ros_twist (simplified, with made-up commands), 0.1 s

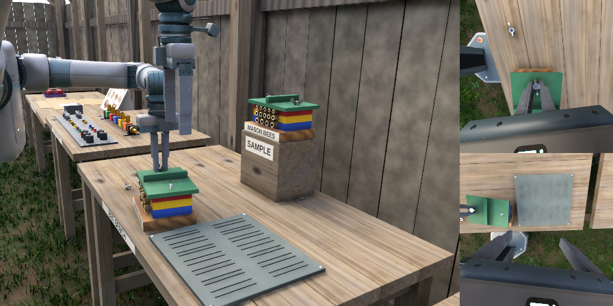R 482 -362 321, 0 0 -100, 0 -100 0, 128. L 503 -34 113, 0 0 -100, 99 15 0, 17. Base. Camera 289 -1192 495, 34 90 -28, 94 -35 2

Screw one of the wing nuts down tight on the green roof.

right_twist: {linear: {x: 0.000, y: 0.000, z: 0.000}, angular: {x: 0.00, y: 0.00, z: 0.00}}
right_gripper: {position: 0.128}
left_twist: {linear: {x: 0.000, y: 0.000, z: 0.000}, angular: {x: 0.00, y: 0.00, z: -2.11}}
left_gripper: {position: 0.007}
cmd_vel: {linear: {x: 0.000, y: 0.000}, angular: {z: 0.00}}
